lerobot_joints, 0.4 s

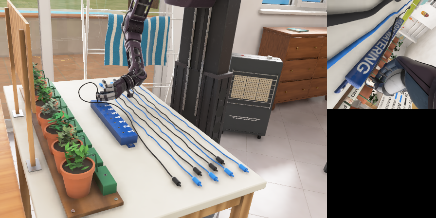R joints 0 29 -68 80 -91 -57 44, 369 -126 60, 85 -49 -19, 50 87 -1, 8, tips 13 29 104, 20 50 105, 5 50 105, -9 36 47, -19 35 42. Torso joints 841. Base. Camera 1025 857 536, -66 -63 -40, -72 69 9
{"j1.pos": -0.5, "j2.pos": 29.4, "j3.pos": -67.5, "j4.pos": 80.1, "j5.pos": -91.5, "j6.pos": -56.5, "j7.pos": 44.4, "grip.pos": 10, "thumb_x.pos": 13.4, "thumb_y.pos": 28.6, "thumb_z.pos": 104.4, "index_x.pos": 19.9, "index_y.pos": 49.6, "index_z.pos": 104.8, "middle_x.pos": 5.0, "middle_y.pos": 49.7, "middle_z.pos": 105.0, "ring_x.pos": -8.6, "ring_y.pos": 36.4, "ring_z.pos": 47.1, "little_x.pos": -18.9, "little_y.pos": 34.8, "little_z.pos": 42.4, "t1.pos": 840.7, "forward.pos": 0.0, "left.pos": 0.0, "turn_left.pos": 0.0}

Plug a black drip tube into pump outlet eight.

{"j1.pos": -0.3, "j2.pos": 28.9, "j3.pos": -67.9, "j4.pos": 78.3, "j5.pos": -92.2, "j6.pos": -56.8, "j7.pos": 45.8, "grip.pos": 0, "thumb_x.pos": 15.3, "thumb_y.pos": 46.6, "thumb_z.pos": 97.4, "index_x.pos": 18.5, "index_y.pos": 40.6, "index_z.pos": 101.6, "middle_x.pos": 4.8, "middle_y.pos": 39.8, "middle_z.pos": 100.1, "ring_x.pos": -9.1, "ring_y.pos": 35.8, "ring_z.pos": 46.7, "little_x.pos": -17.8, "little_y.pos": 34.1, "little_z.pos": 43.2, "t1.pos": 840.7, "forward.pos": 0.1, "left.pos": -0.2, "turn_left.pos": 0.0}
